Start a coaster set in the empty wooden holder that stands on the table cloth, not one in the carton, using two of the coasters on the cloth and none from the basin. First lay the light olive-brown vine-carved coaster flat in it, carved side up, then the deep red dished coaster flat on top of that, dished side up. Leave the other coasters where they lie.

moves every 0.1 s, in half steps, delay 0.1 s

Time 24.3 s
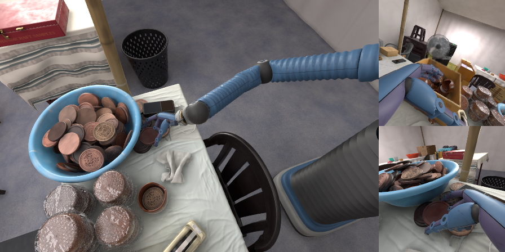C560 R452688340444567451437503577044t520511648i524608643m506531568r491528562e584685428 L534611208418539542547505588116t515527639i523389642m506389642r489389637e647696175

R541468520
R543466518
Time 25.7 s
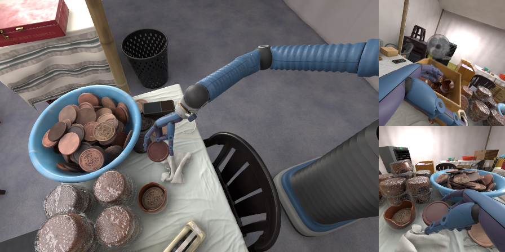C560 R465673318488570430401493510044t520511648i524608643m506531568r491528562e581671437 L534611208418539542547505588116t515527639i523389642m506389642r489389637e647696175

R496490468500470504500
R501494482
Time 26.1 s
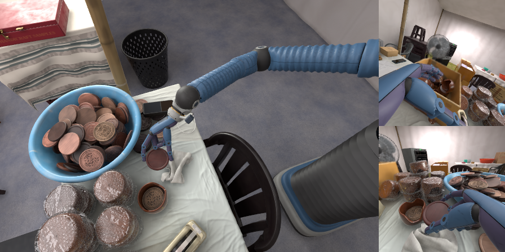C560 R465673313499570429401491493044t520511648i524608643m506531568r491528562e577669433 L534611208418539542547505588116t515527639i523389642m506389642r489389637e647696175

hold
R495492478508484502500
R486488457518470505500
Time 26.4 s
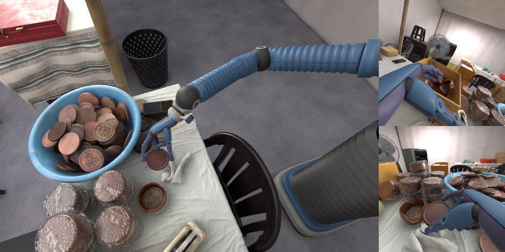C560 R465673313499570429401491493044t520511648i524608643m506531568r491528562e577669433 L534611208418539542547505588116t515527639i523389642m506389642r489389637e647696175

R481484443524460507500
R483486441526456509500 L502498498
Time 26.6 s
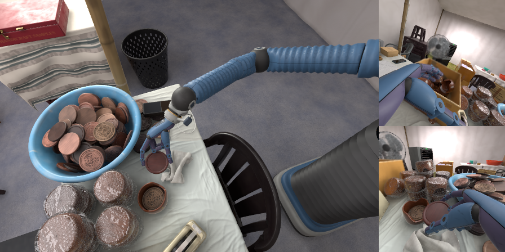C560 R464672309505574433402491482044t520511648i524608643m506531568r491528562e573667428 L534611208418539541547505588116t515527639i523389642m506389642r489389637e647696175

R483484439523456511500
R485484437523456513500
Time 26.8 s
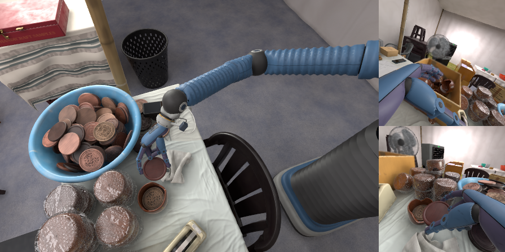C560 R462672303513580442407490466044t520511648i524608643m506531568r491528562e568663420 L534611208418539542547505588116t515527639i523389642m506389642r489389637e647696175

R485484437523454515500
R487486437521456519500
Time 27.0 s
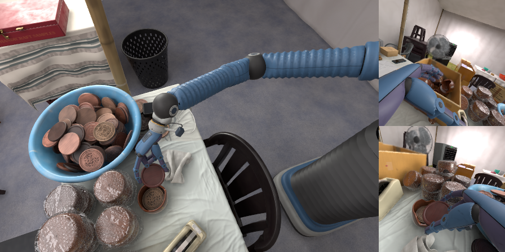C560 R460671297518585451414490451044t520511648i524608643m506531568r491528562e563660411 L534611208418539542547505588116t515527639i523389642m506389642r489389637e647696175

R489490439519460519500 L502496500
R491496447517464519500
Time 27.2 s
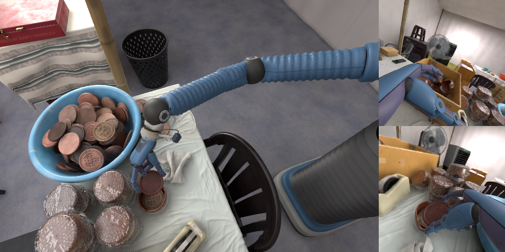C560 R459670291520590461424489436044t520511648i524608643m506531568r491528562e559656401 L534611208418539542547505588116t515527639i523389642m506389642r489389637e647696175

R494510462513474517500
R499524478511486515500
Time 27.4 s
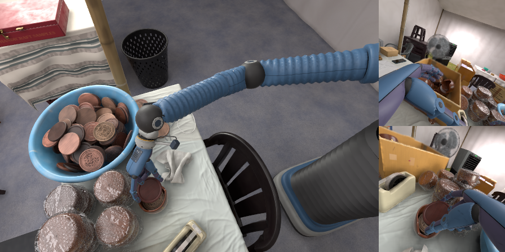C560 R458670286519593469434489426044t520511648i524608643m506531568r491528562e556654393 L534611208418539542547505588116t515527639i523389642m506389642r489389637e647696175

R503532490509494513500e501506488
R504532498505500510500e502510498
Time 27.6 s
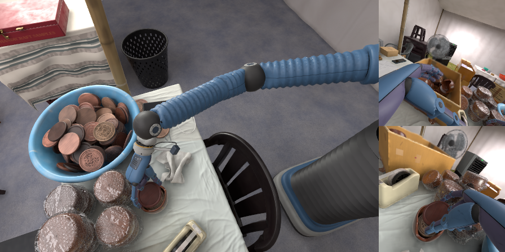C560 R457674283515595474439489421044t520511648i524608643m506531568r491528562e556654390 L534611208418539542547505588116t515527639i523389642m506389642r489389637e647696175

R504530502504502508500e504514500
R502528500
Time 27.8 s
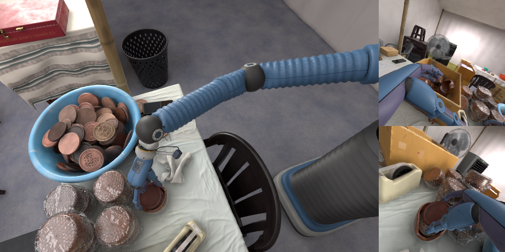C560 R457677283512596477440488421044t520511648i524608643m506531568r491528562e556654391 L534611208418539542547505588116t515527639i523389642m506389642r489389637e647696175

R502524498502500502500
R502518498502500502500
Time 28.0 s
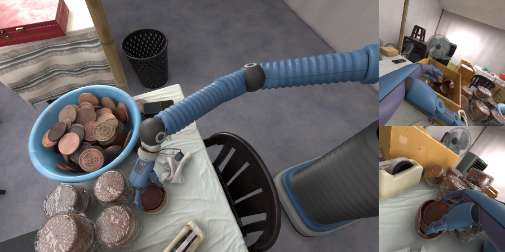C560 R457681283510597477440488421044t520511648i524608643m506531568r491528562e557656391 L534611208418539542547505588116t515527639i523389642m506389642r489389637e647696175

R504510500
R504506500 L504496498
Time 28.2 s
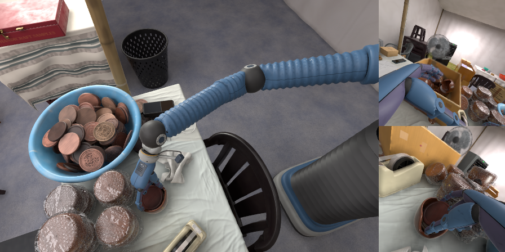C560 R457683283510597478440488421044t520511648i524608643m506531568r491528562e557657391 L534611208418539542547505588116t515527639i523389642m506389642r489389637e647696175

hold
R502498500
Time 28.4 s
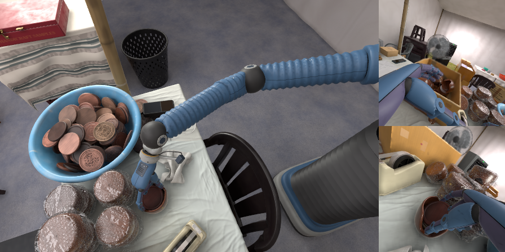C560 R457684283509597478440488421044t520511648i524608643m506531568r491528562e557657392 L534611208418539542547505588116t515527639i523389642m506389642r489389637e647696175

hold
hold
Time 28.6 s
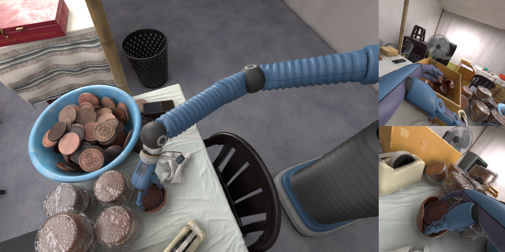C560 R457685283509597478440488421044t520511648i524608643m506531568r491528562e557657391 L534611208418539542547505588116t515527639i523389642m506389642r489389637e647696175

hold
Rt504499500i500501500
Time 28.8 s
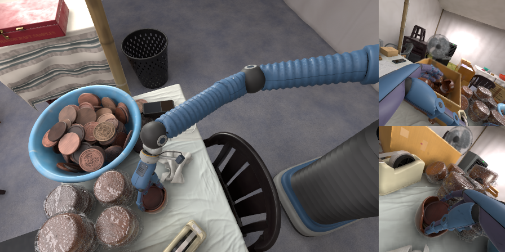C560 R457685283509597478440488421044t520511648i524608643m506531568r491528562e557657392 L534611208418539542547505588116t515527639i523389642m506389642r489389637e647696175

hold
Rt504499500i500501500
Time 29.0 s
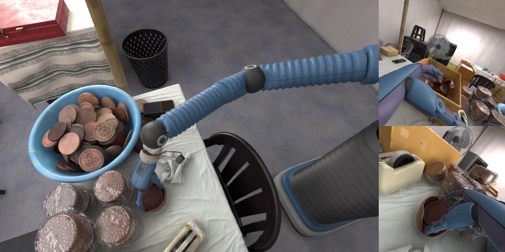C560 R457685283509597478440488421045t522510648i524609643m506531568r491528562e557657392 L534611208418539542547505588116t515527639i523389642m506389642r489389637e647696175

Rt504499500i500501500
Rt502499500
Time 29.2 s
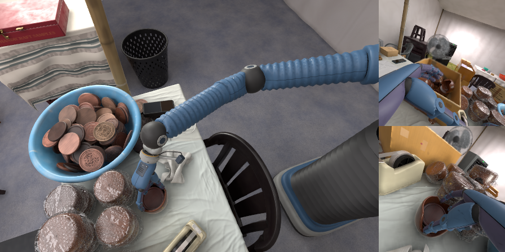C560 R457685283509597478440488421045t524510648i524609643m506531568r491528562e557657392 L534611208418539542547505588116t515527639i523389642m506389642r489389637e647696175

hold
Rt499499500
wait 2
R502484500t499494498
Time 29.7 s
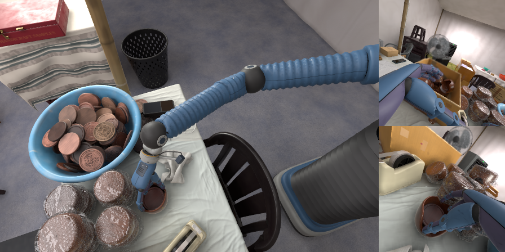C560 R457685283509597478440488421047t525508648i524610643m506531568r491528562e557657392 L534611208418539542547505588116t515527639i523389642m506389642r489389637e647696175

R502470500t499490498
R502454500t499490498 L502496502
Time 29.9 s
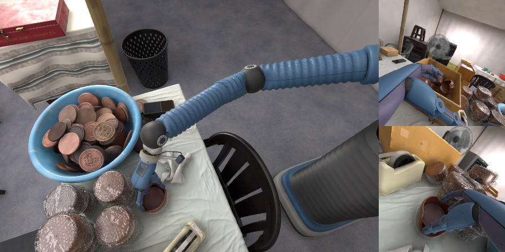C560 R457684283509597478440488421049t525507648i524610643m506531568r491528562e557657392 L534611208418539542547505588116t515527639i523389642m506389642r489389637e647696175

R504444502500502498500i499501500
R507440514496506494500t499494500
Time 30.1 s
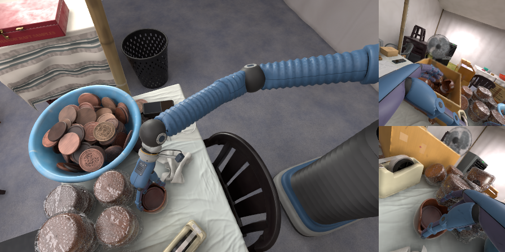C560 R457680283509597478440488421056t524499646i524610643m506531568r491528562e557656392 L534611208418539542547505588116t515527639i523389642m506389642r489389637e647696175

R510442531491512489500t499495500
R515448555485522481500t499495499e509496551
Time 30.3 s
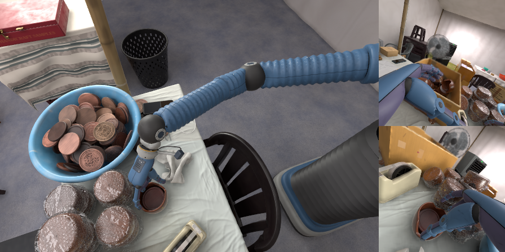C560 R458674284511597477438488422059t524496646i523611643m506531568r491528562e556653392 L534611208418539542547505588116t515527639i523389642m506389642r489389637e647696175

R522456573479530475500t499491498
R525462584473534472500t499488496
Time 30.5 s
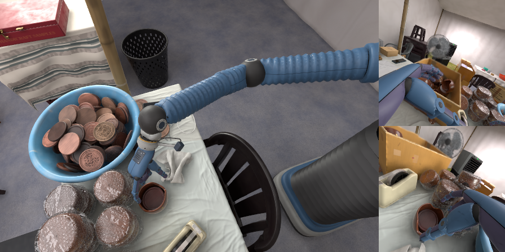C560 R459669289514595471432488427062t523494645i523611643m506531568r491528562e557653398 L534611208418539542547505588116t515527639i523389642m506389642r489389637e647696175

R527464586469534474500t499492497
R529462586467534476500t500495498
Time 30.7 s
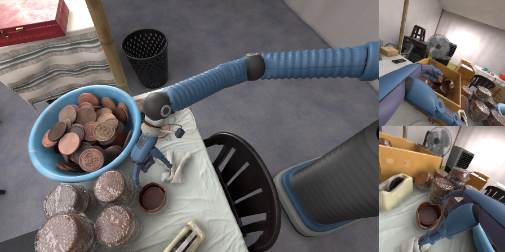C560 R462665297519590461423489438069t522487644i523611643m506531568r491528562e560655408 L534611208418539542547505588116t515527639i523389642m506389642r489389637e647696175

R532466582467534478500t500500499
R528470570471530482500e546518581
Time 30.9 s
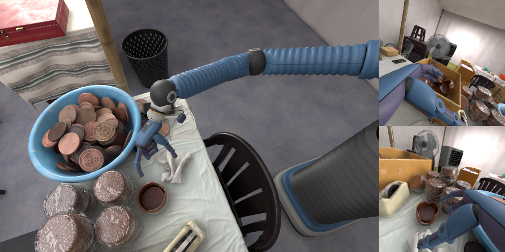C560 R465661305521583448415489449073t522483642i523611643m506531568r491528562e565658418 L534611208418539542547505588116t515527639i523389642m506389642r489389637e647696175

R523476553477524487500
R514484531486514491500 L504498496
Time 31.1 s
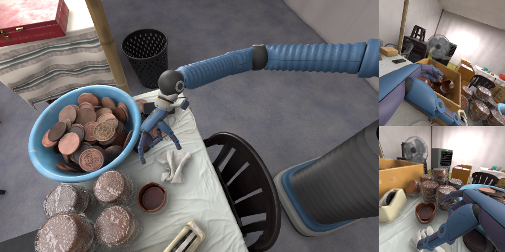C560 R467658312519575437409490461072t522484642i523611643m506531568r491528562e570660428 L534611208418539542547505588116t515527639i523389642m506389642r489389637e647696175

hold
hold
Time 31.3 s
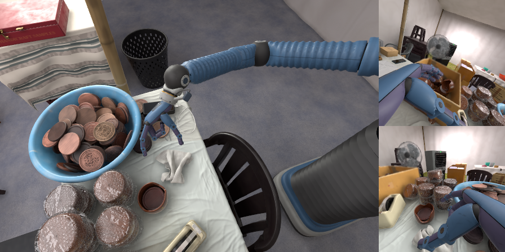C560 R469656316518571432406491467072t522484641i523611643m506531568r491528562e573660433 L534611208418539542547505588116t515527639i523389642m506389642r489389637e648696175

hold
hold
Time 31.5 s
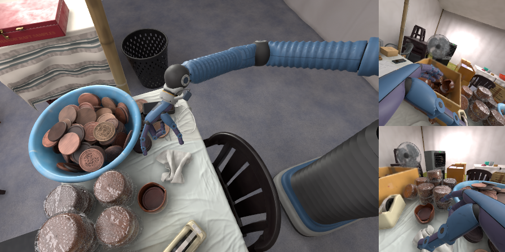C560 R469656316518571431406492467072t522484641i523611643m506531568r491528562e573660433 L534611208418539542547505588116t515527639i523389642m506389642r489389637e648696175

hold
L502496500
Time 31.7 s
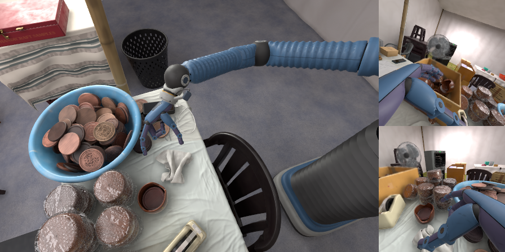C560 R469656316518571431406492467072t522484641i523611643m506531568r491528562e574660433 L534611208418539542547505588116t515527639i523389642m506389642r489389637e647696175

R502496498
hold
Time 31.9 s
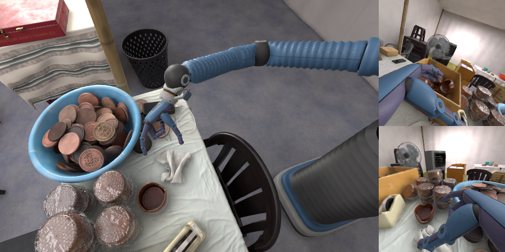C560 R469656316518571431406492467072t522484641i523611643m506531568r491528562e573660433 L534611208418539542547505588116t515527639i523389642m506389642r489389637e647696175

hold
hold
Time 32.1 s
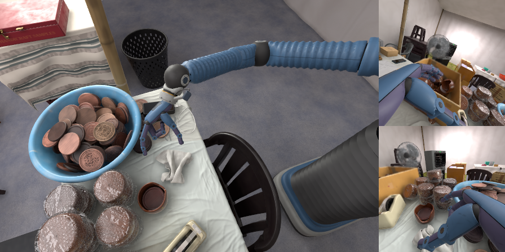C560 R469656316518571431406492467072t522484641i523611643m506531568r491528562e573660433 L534611208418539542547505588116t515527639i523389642m506389642r489389637e647696175

hold
hold
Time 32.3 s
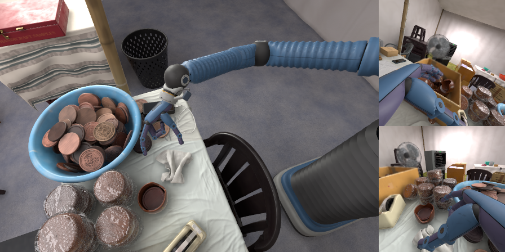C560 R469656316518571431406492467072t522484641i523611643m506531568r491528562e573660433 L534611208418539542547505588116t515527639i523389642m506389642r489389637e647696175

hold
hold
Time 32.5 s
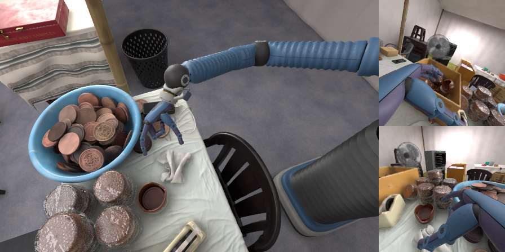C560 R469656316518571431406492467072t522484641i523611643m506531568r491528562e573660433 L534611208418539542547505588116t515527639i523389642m506389642r489389637e647696175

done
